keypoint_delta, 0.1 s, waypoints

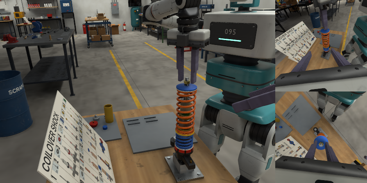R 163 245 722, 4 100 5, 78 0 -62, 36. L 278 247 522, -55 57 61, 74 0 67, 88. Base. Camera 1357, -2 37 93, 100 4 0

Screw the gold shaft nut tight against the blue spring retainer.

R504501506479501460502500513 L500501499501500501500500502 B500500500
